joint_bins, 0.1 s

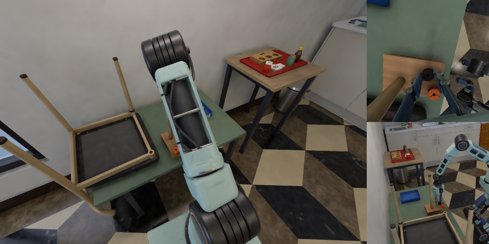R joints -2 49 -18 108 30 28 23, 482 -106 71, 0 0 -100, -88 -48 0, 35. Torso joints 218. Base. Camera -7 102 795, 63 -28 -72, -41 -91 0

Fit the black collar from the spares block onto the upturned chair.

126 124 126 129 127 131 129 56 128 128 128 128
